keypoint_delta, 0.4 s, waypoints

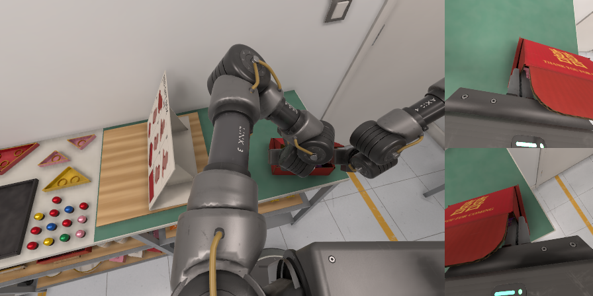R 375 657 385, 2 82 57, 100 2 -6, 2. L 184 657 392, 2 82 57, 100 -3 0, 2. Base. Camera 766, -3 84 54, 100 3 0

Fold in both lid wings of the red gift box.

R500500500503499499494499500 L500495497515500500487501500 B500500500
